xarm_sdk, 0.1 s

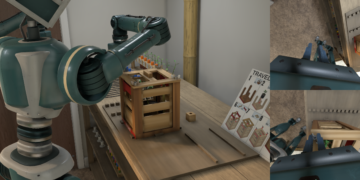R 464 -3 278, 0 0 -100, 94 -33 0, 16. L 315 380 328, 0 -1 -100, 30 -96 0, 22. Base. Camera -556 -861 638, 75 58 -33, 60 -80 -4
right.set_servo_cartesian([463.6, -2.9, 277.8, -180.0, 0.3, 70.5])
right.set_gripper_position(120)
left.set_servo_cartesian([315.2, 380.0, 328.3, 179.8, 0.3, 17.3])
left.set_gripper_position(174)
base.move(0.0, 0.0, 0.0)

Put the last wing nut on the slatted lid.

right.set_servo_cartesian([463.6, -2.9, 273.8, -179.9, 0.3, 70.5])
right.set_gripper_position(0)
left.set_servo_cartesian([315.5, 379.7, 328.2, 179.8, 0.3, 17.2])
base.move(0.0, -0.1, 0.0)
